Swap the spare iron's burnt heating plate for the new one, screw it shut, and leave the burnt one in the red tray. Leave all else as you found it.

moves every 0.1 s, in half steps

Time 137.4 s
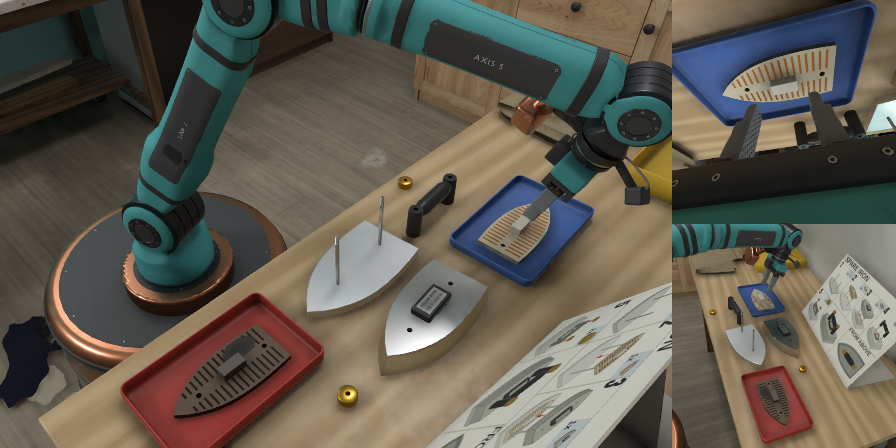C542 R579647424472593525433500426052

R493516504500502500500
R486534509
R480554516
R475564519500502500500
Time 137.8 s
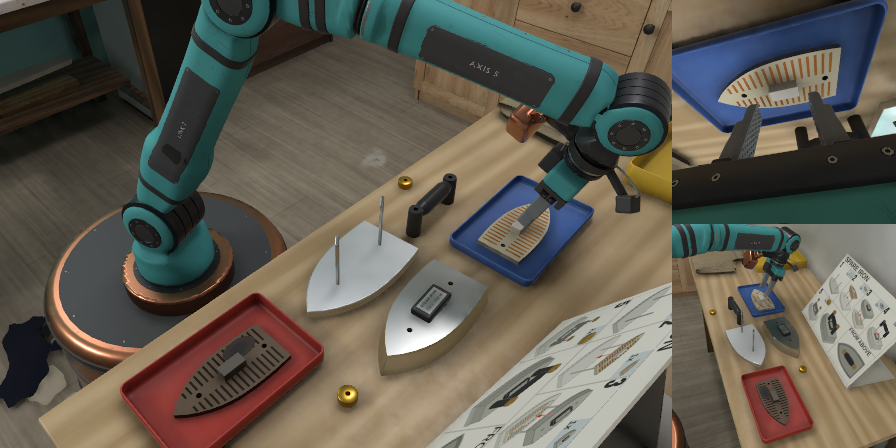C542 R577653426472593525433500426052

R479556518
R483544512
hold
hold
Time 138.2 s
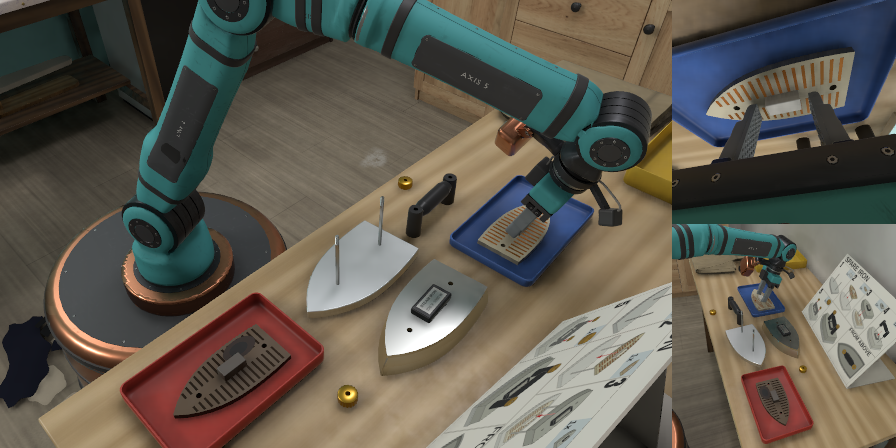C542 R575660427472593525432499427052

R496502501
hold
R498498501500500498471
hold
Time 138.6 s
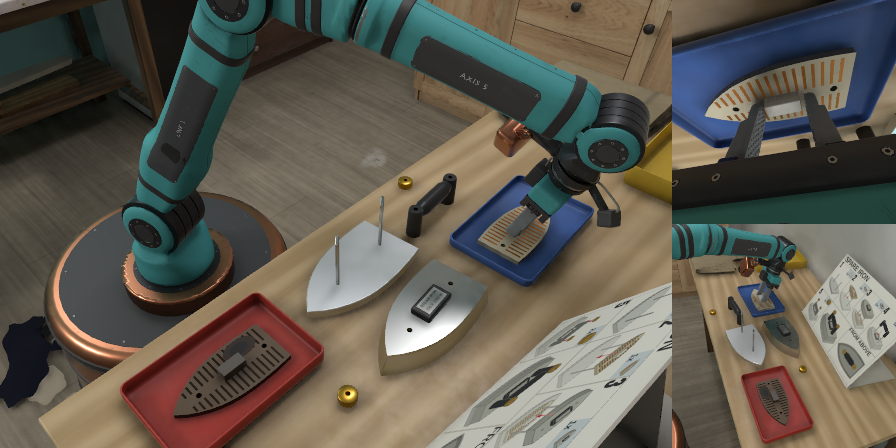C542 R575660428473593525432500427036

hold
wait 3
R498478500
R494458499500504500500
R481432494491520502500
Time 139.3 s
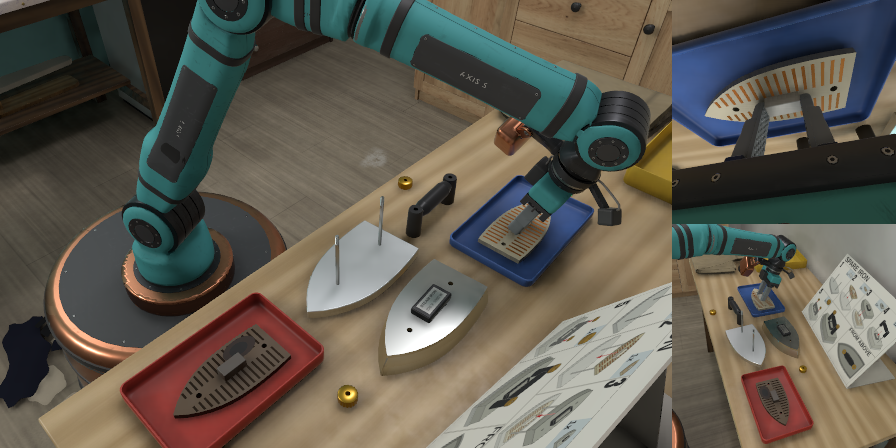C542 R575659428473593525432500427035

R461418489481544502500
R439420482470574503500
R420430475463598502500
R410440471459614501500
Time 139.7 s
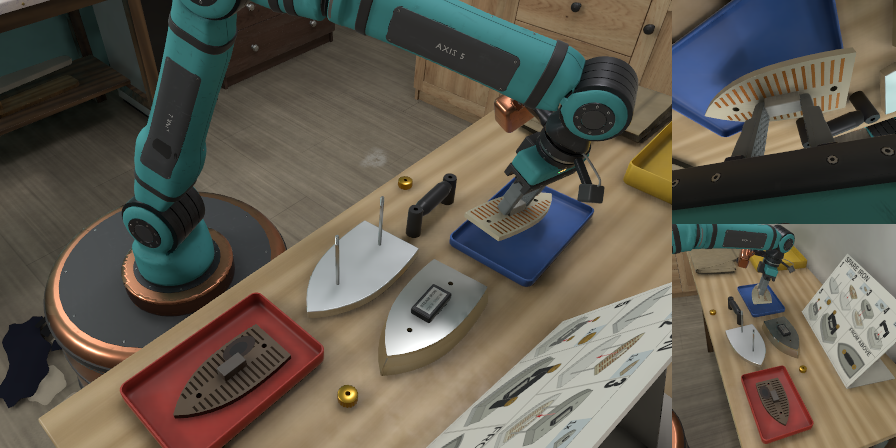C542 R568647425479595521413491452035

R404446470460622497500
R402448469463624493500
R401448469465626490500
R401448469470628487500
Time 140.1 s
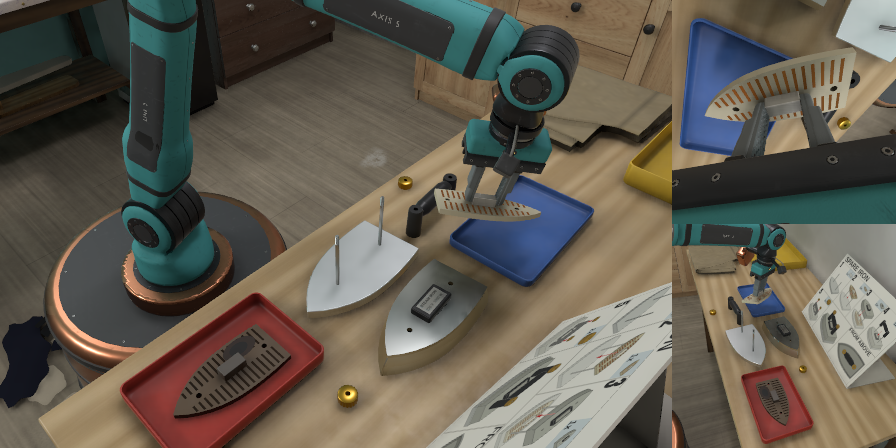C542 R554640421491599510402489517035

R401448469473628483500
R400446471478628480500
R400446471483628477500
R402446469486630472500
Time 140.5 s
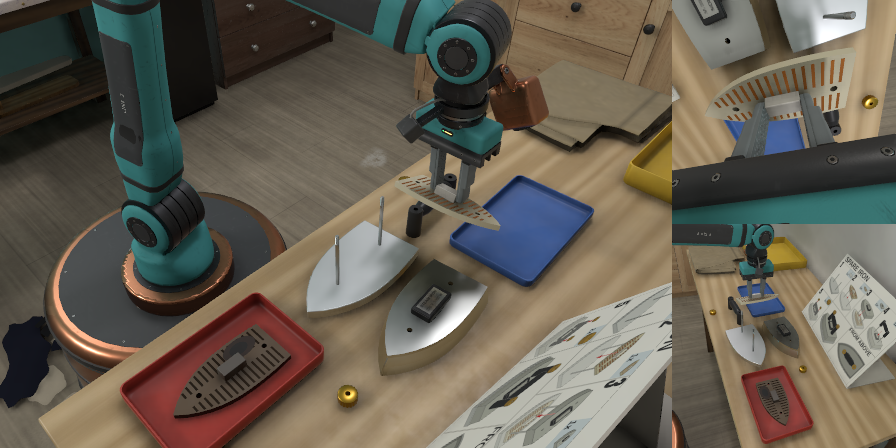C542 R539633416504600499435503576035

R402446469491630469500
R402446469494628466500
R400446471498626463500
R402446471501624459500
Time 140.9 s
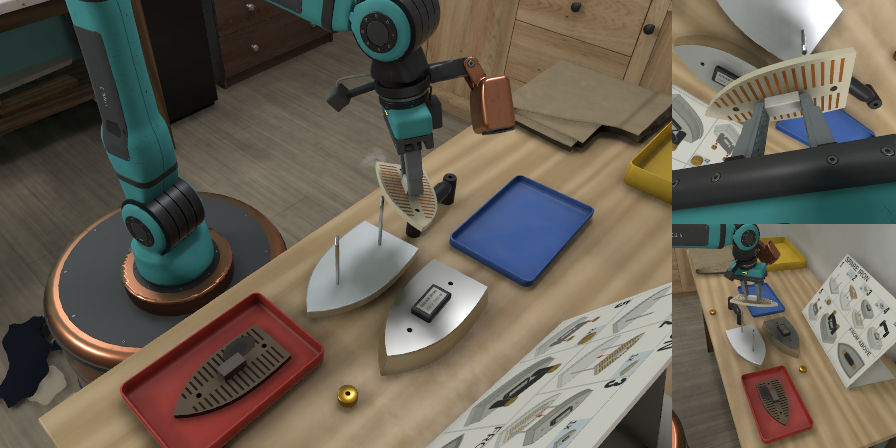C542 R524625411517598489499512599035

R406448472506618458500
R420454475507600463500
R437464481505576468500
R460476489505548481500
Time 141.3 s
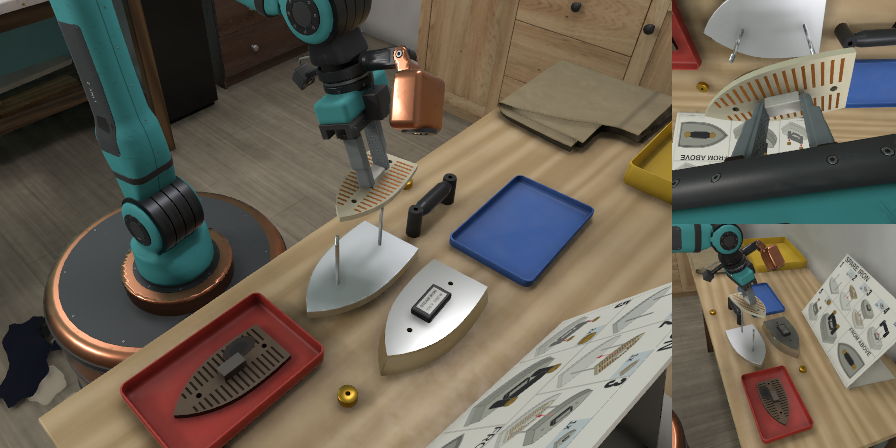C542 R513619407527594480550504587035

hold
R492494498501510496500
hold
hold
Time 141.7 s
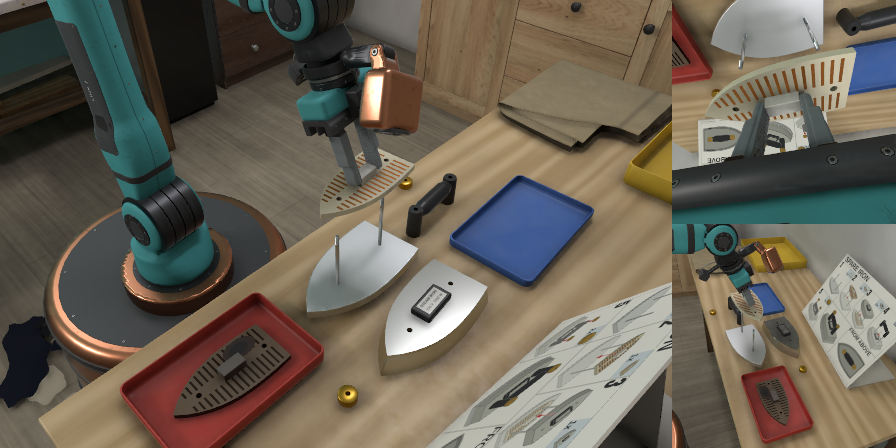C542 R509617406529593477563500578035

hold
hold
hold
hold
R499496504
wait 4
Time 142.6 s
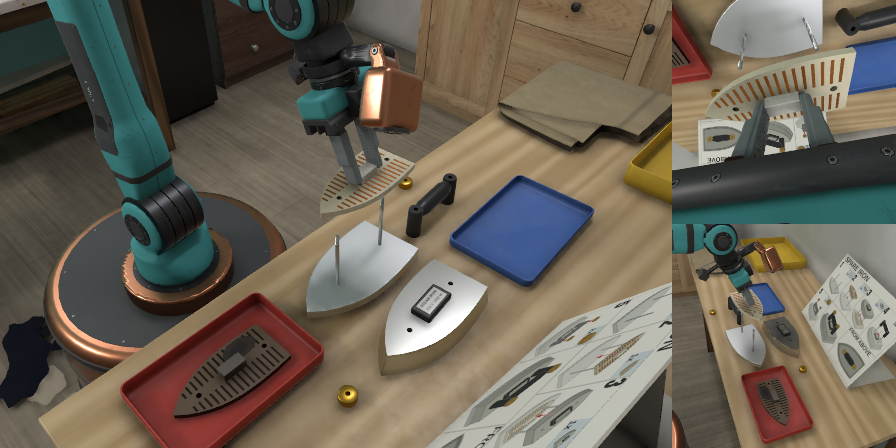C542 R509617406529593477563500578035

R498514501
R495532503
R495552503
R493562503
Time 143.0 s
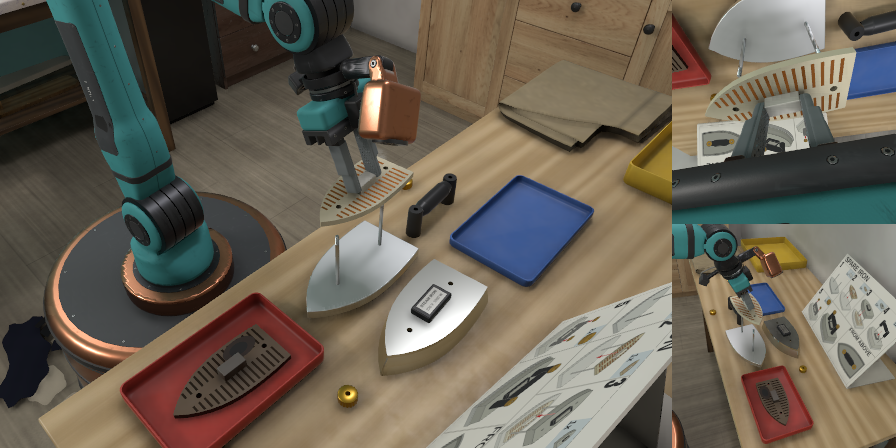C542 R509622406529593477563500578035

R493560503
R495550503
R497538503
R497530503
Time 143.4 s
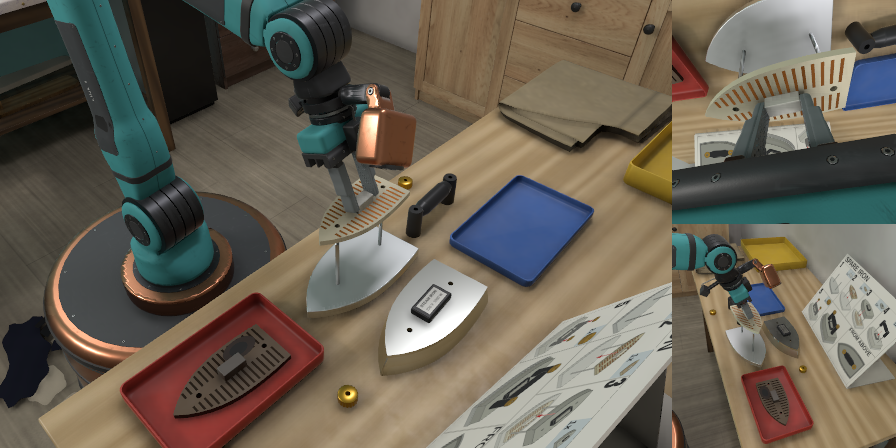C542 R508630406529593477563500578035

R498526501
R498528501
R498544501500502500500
R498564501
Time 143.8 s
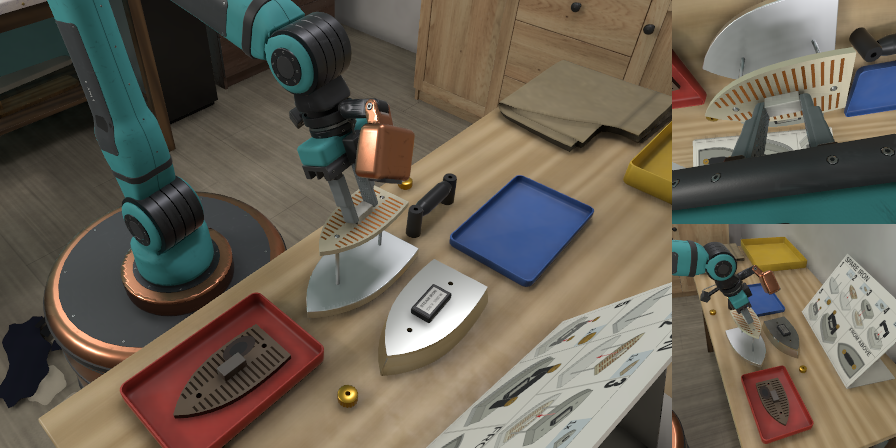C542 R508635406529593477563500578035

R498580501
R498590501
R498588501
R498582501
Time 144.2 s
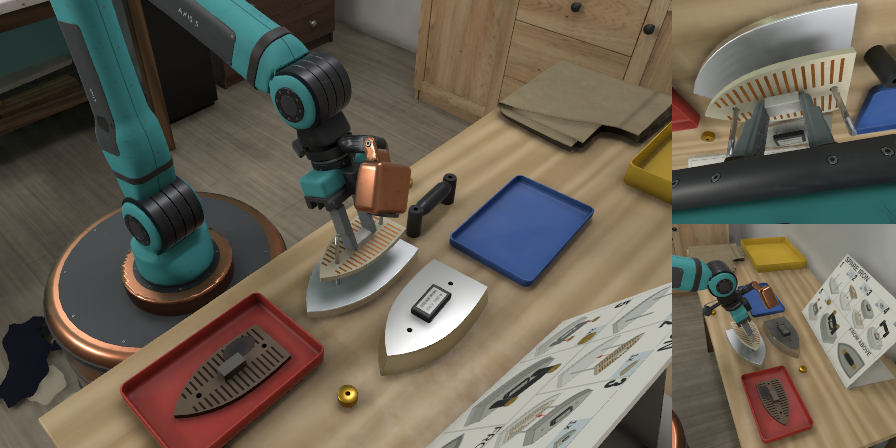C542 R508650406529593477564500577035

R498564501
R500546502
R498526501
R500512502
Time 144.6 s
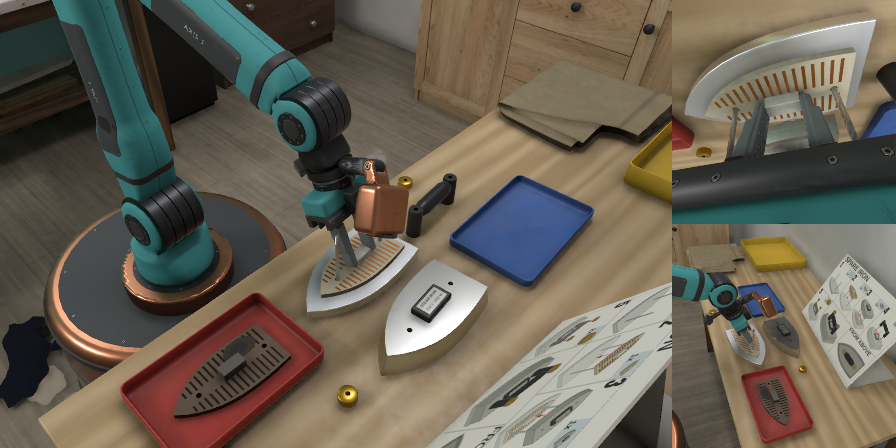C542 R508657406529593477564500577035

hold
hold
hold
R498500500500500500517
hold
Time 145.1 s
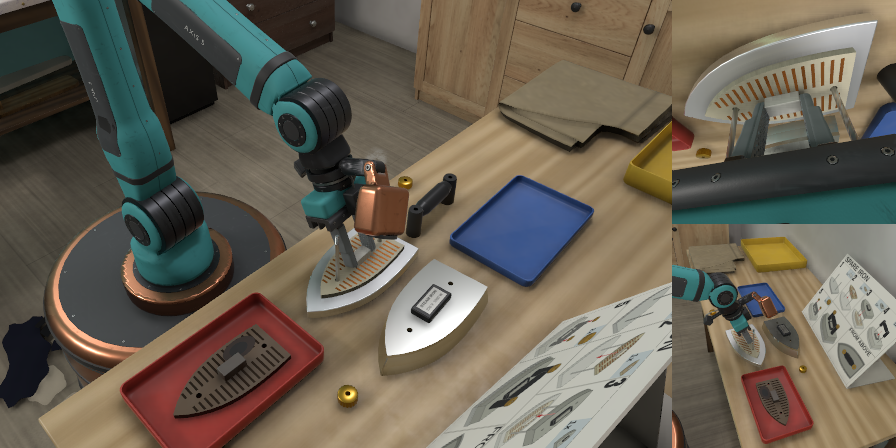C542 R508657407529593477563500577035

hold
R500498502
R497490503
R492474508
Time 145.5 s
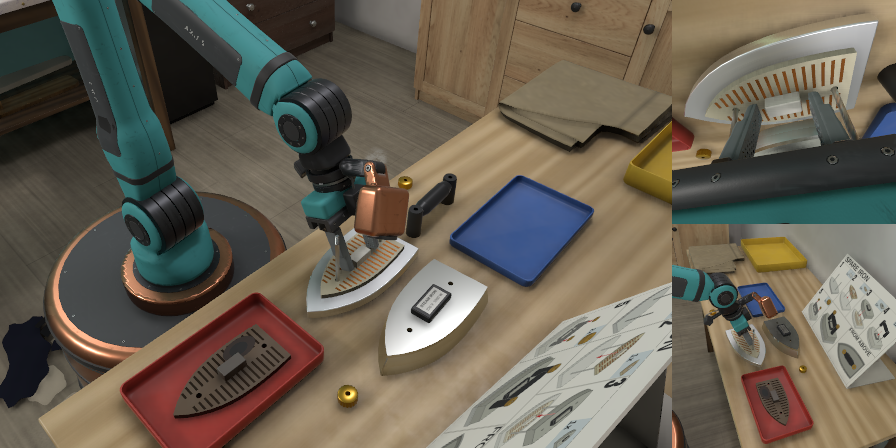C542 R508657407529593477563500577052

R488446509499500498500
R485414511
R493386503495500495500
R507372487493500494500
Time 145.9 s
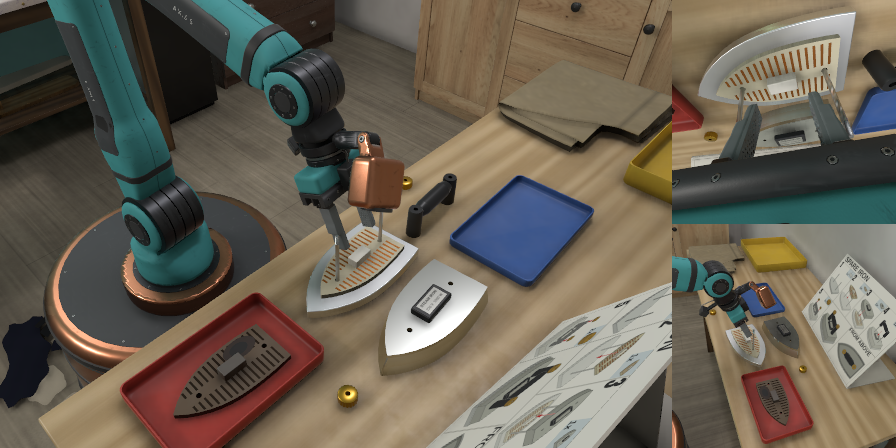C542 R507645408530592475563500577052

R530374468492500492516
R550388446490500489500
R568424430491500488500
R579470416491500488500
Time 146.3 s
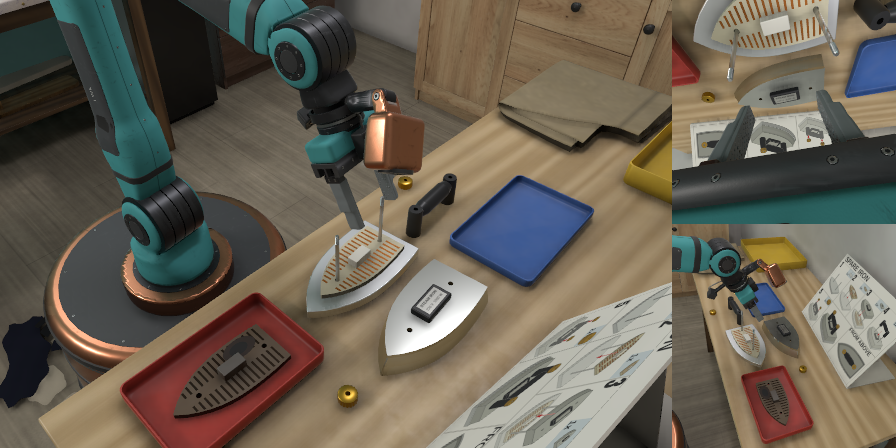C542 R514629400535589471563500577068

R579520416491500488500
R569564426491500488500
R552582444491500488500
R535580463492500490500
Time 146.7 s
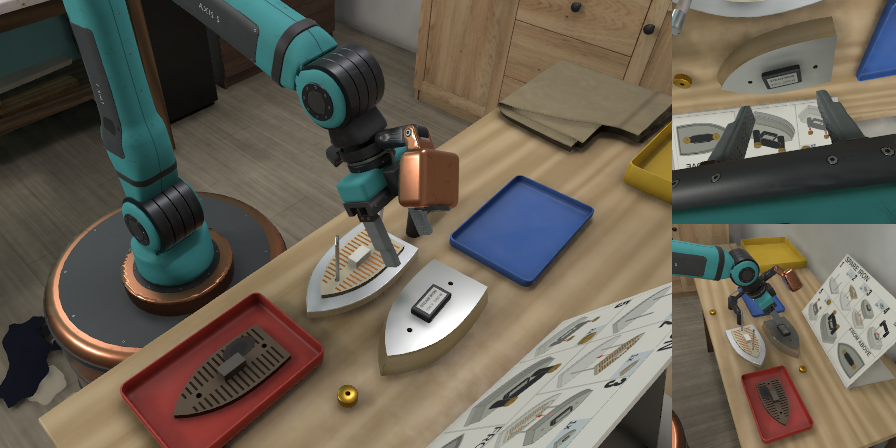C542 R525638388540586467563500577068

R522560476
hold
R503516495
hold
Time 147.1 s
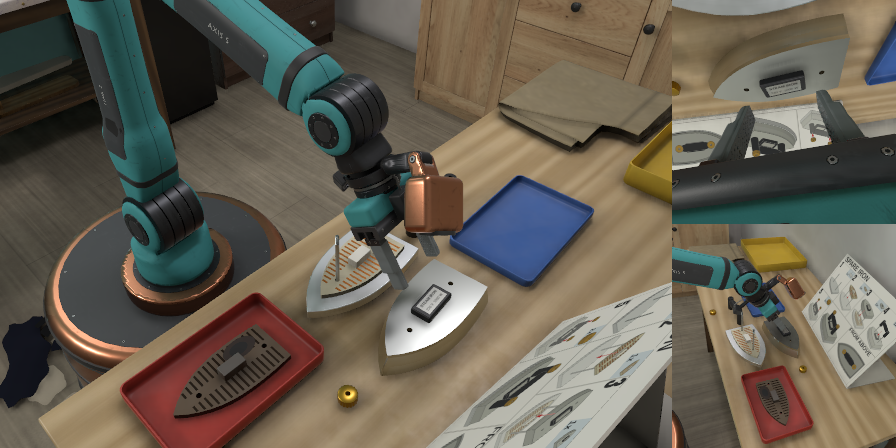C542 R527644386542584466563500577068

R500500502498500500500
hold
R500498502
hold
R503506497
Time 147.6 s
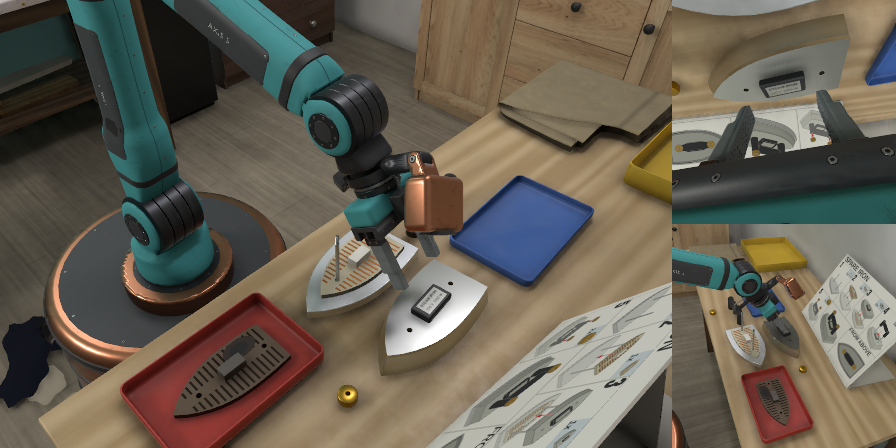C542 R527644386542584465563500577068

R511522490
R519540482
R526554477
R526554477
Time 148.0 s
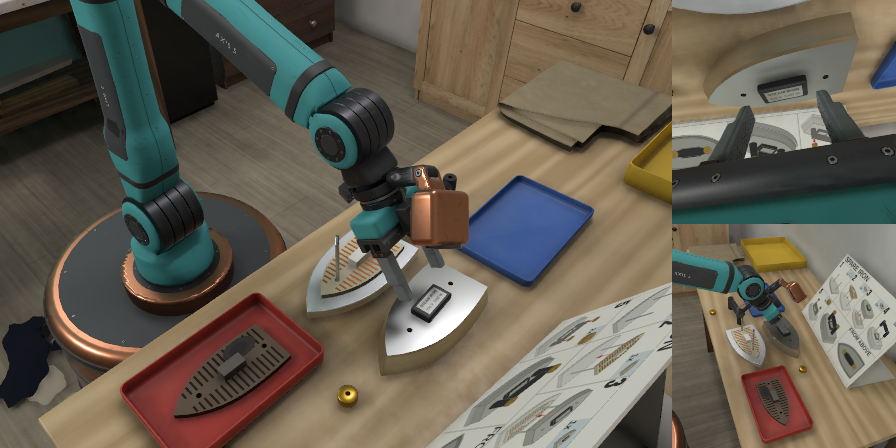C542 R530649384542584465563500577068

R523546483
R515530489
R508516494
hold
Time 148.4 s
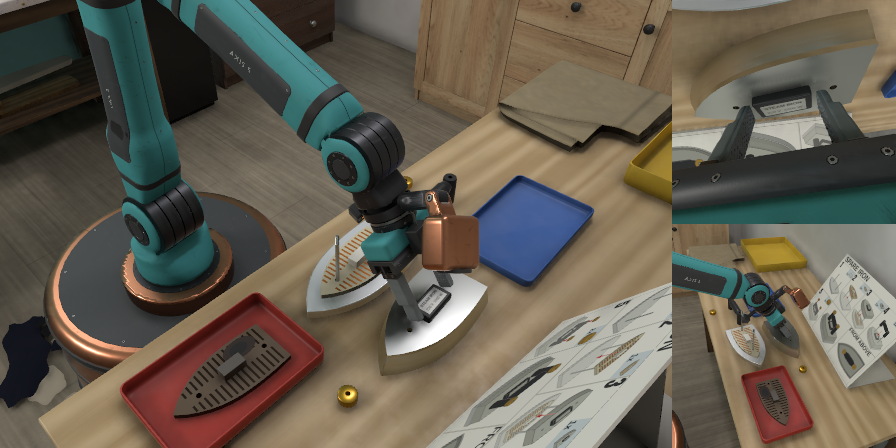C542 R533655382542584465563500577068

hold
hold
R498498501500498498478
hold
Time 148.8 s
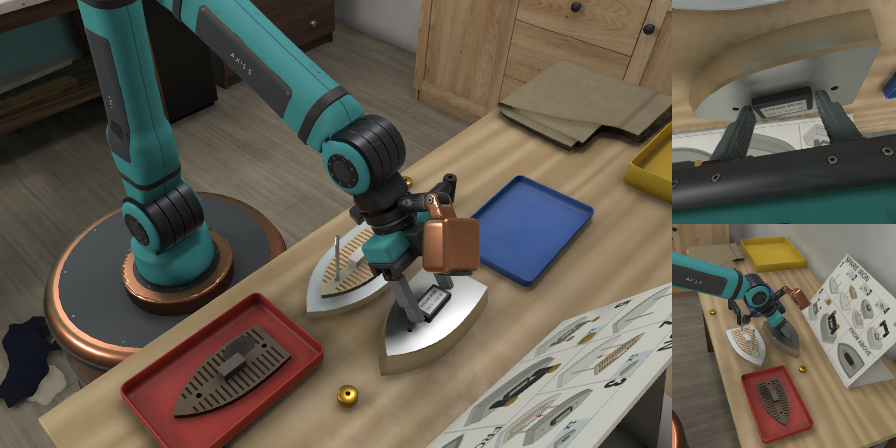C542 R533655381542584466563500577060

hold
R498498501500500500500
hold
hold
hold
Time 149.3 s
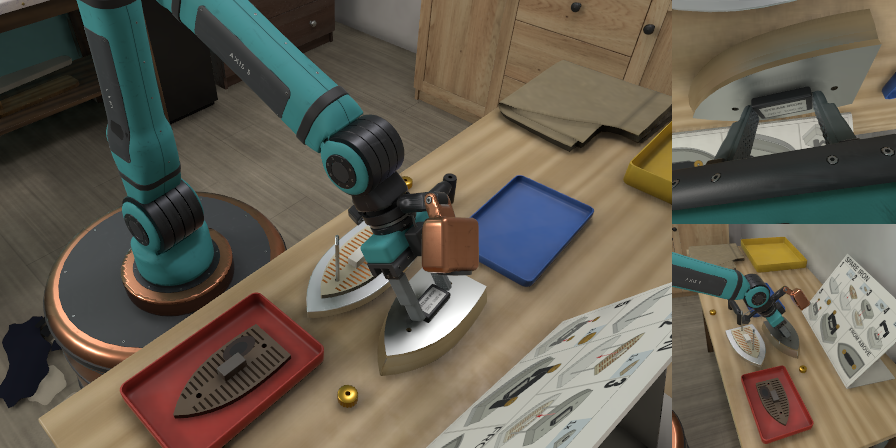C542 R533655381542584466563500578059

R500498500
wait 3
R500478502
R498456501
R494420507
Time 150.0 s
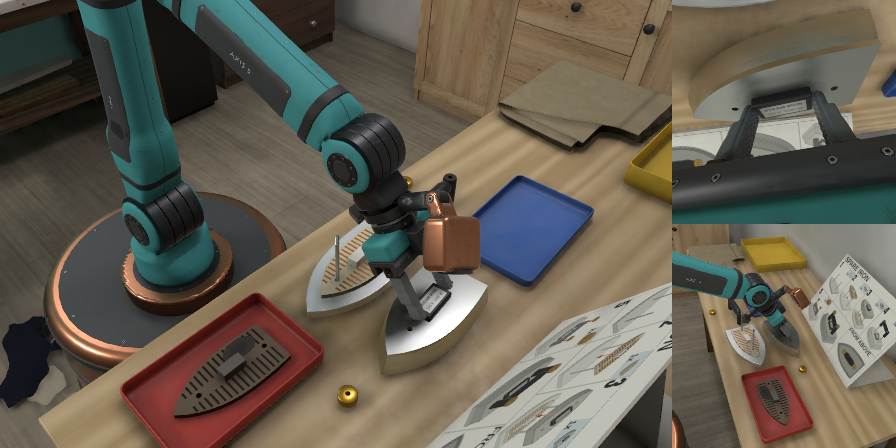C542 R533654381542584466563500578059

R487392513
R476370525
R463366537
R447374553
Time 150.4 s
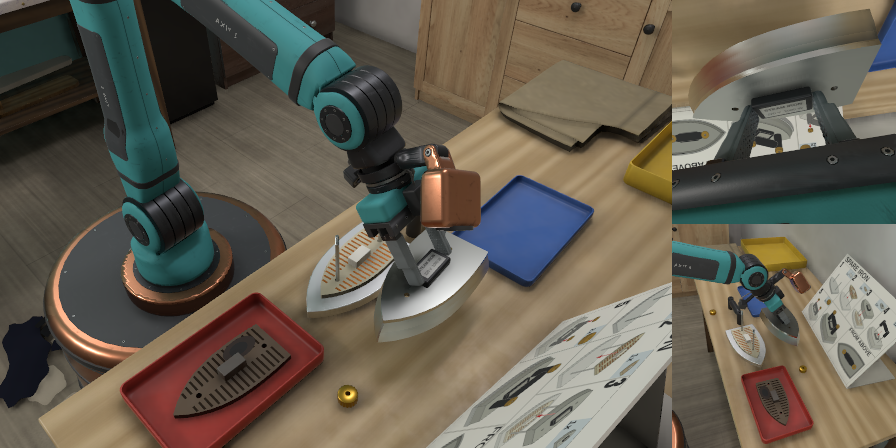C542 R530637384542584466563500578059

R433388567
R421412582
R413434591
R413464591
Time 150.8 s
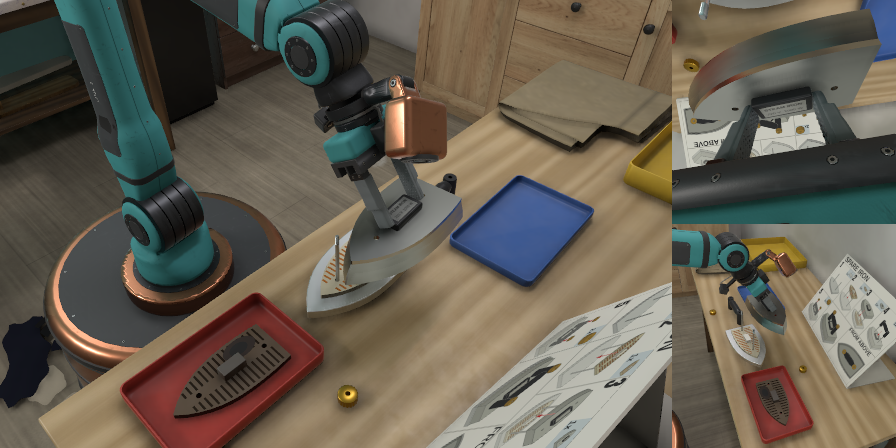C542 R521623393542584466563500578059

R419488582
R441514560
R462530538
R481528518
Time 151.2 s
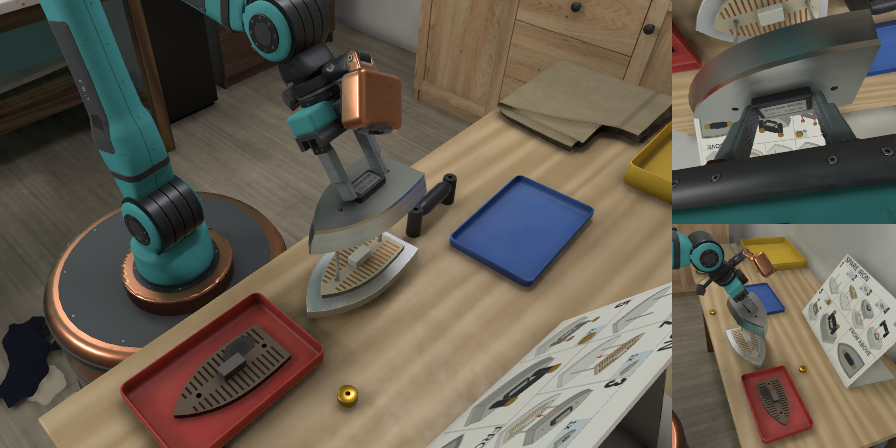C542 R509622406542584466563500578059

hold
hold
hold
hold
hold
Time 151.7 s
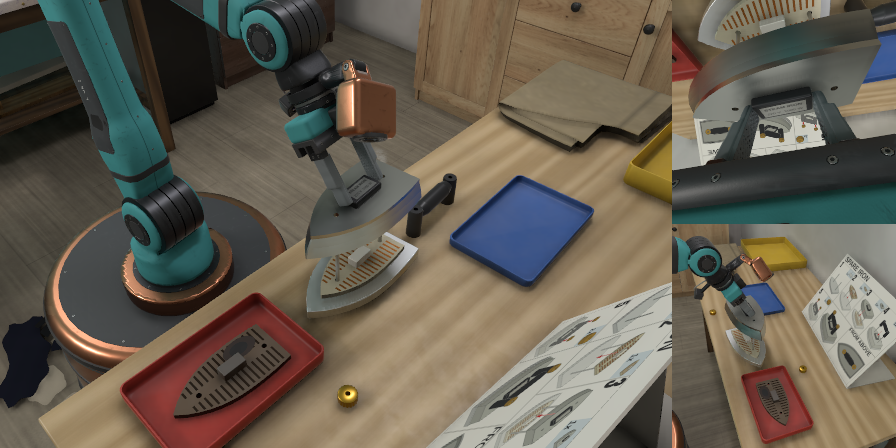C542 R508625406542584466563500578059

hold
R500500502
R500506502
R500516502
R500528500
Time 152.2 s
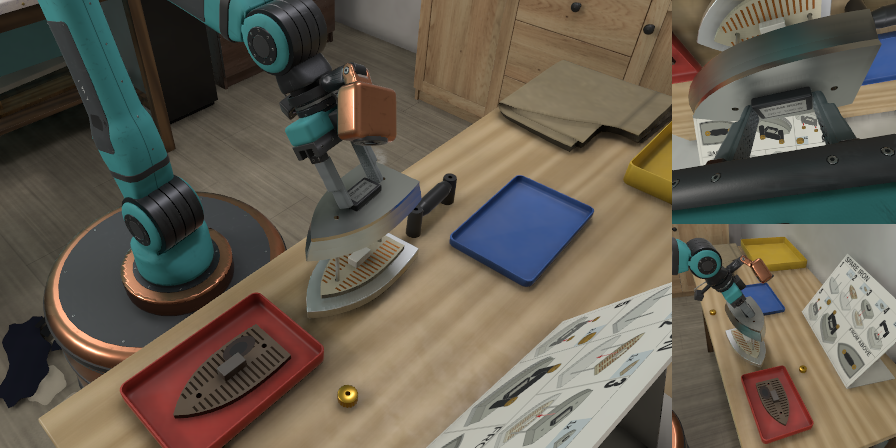C542 R508627407542584466563500578059

R500536500
R498542501
R498550501
R498562501
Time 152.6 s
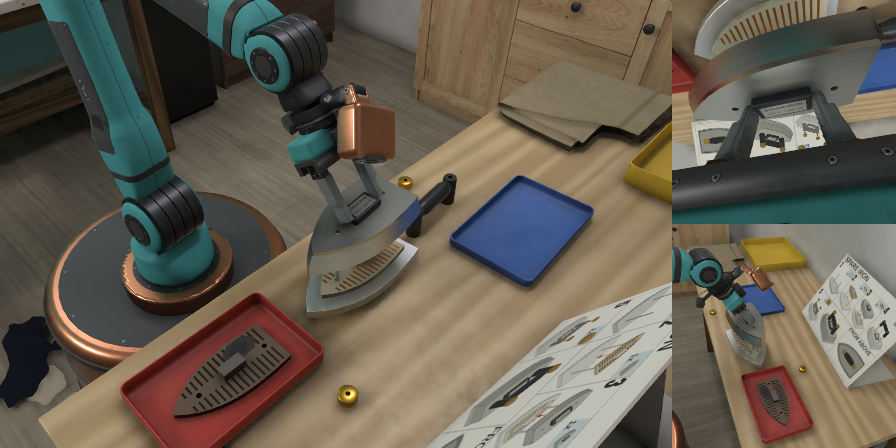C542 R508634406542584466563500578059

R498576501
R498584501
R498580501
R498566501
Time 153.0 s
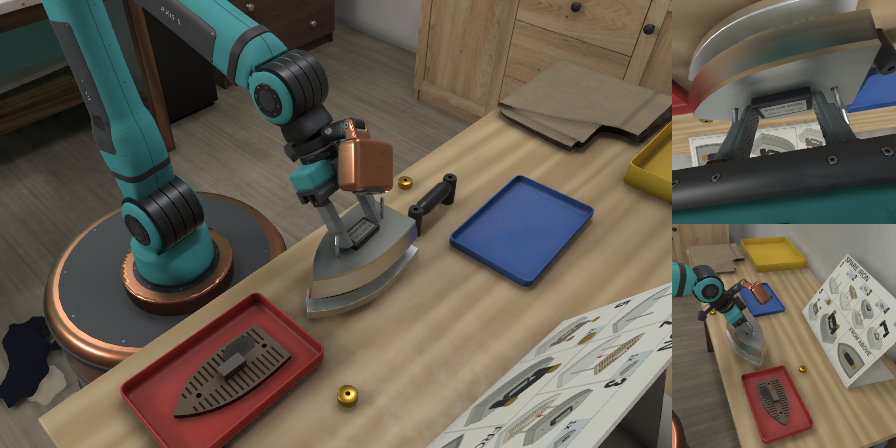C542 R508646406542584466563500578059

R498548501
hold
R497510503
hold
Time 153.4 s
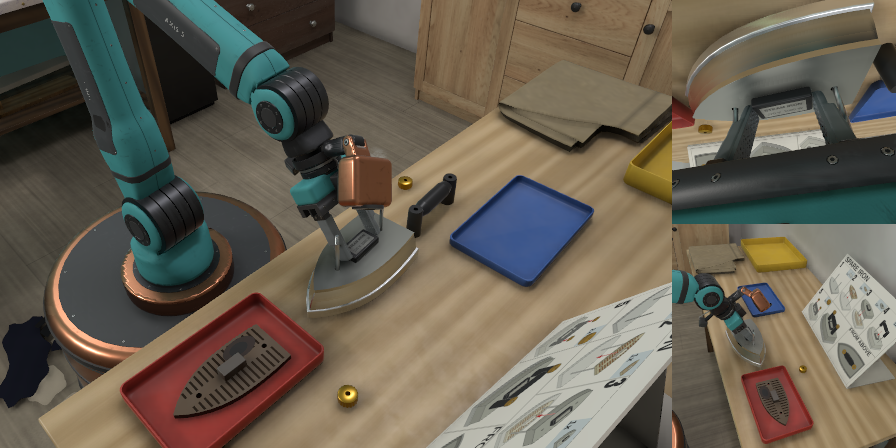C542 R508651406542584466563500578059

hold
R500498502
hold
R500500500500500500510
R500500500500500500509
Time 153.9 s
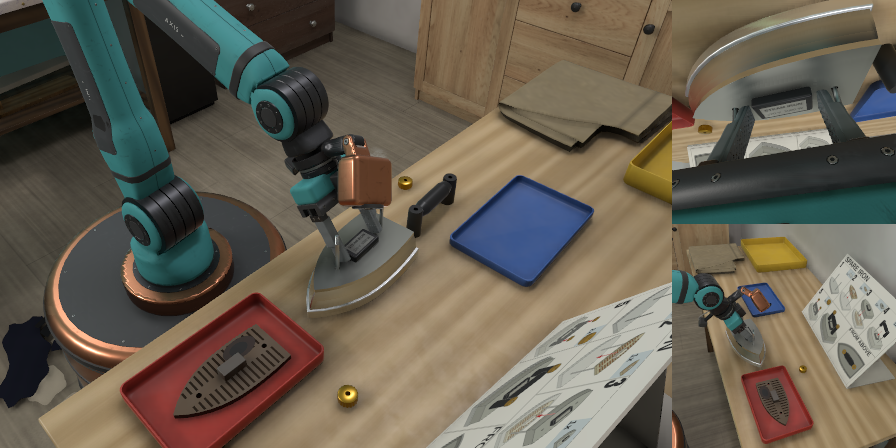C542 R508651406542584466563500578069

R498496501
R492484508
R484468517
R475450537495488505500
